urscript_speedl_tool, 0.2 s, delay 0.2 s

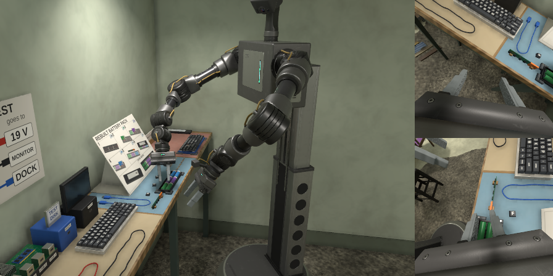R -190 632 1331, 11 78 -62, -98 0 -18, 26. L -70 624 1138, -63 77 -13, -21 0 98, 73. Base. Camera 703, 0 31 95, 100 0 0

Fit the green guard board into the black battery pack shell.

speedl(in_tool([0.028, 0.013, 0.082, -0.41, 0.29, 0.37]), a=5) # right
rq_move(195) # right
speedl(in_tool([0.000, 0.000, 0.000, 0.00, 0.00, 0.00]), a=5) # left
rq_move(86) # left
set_base([0.000, 0.000, 0.00])
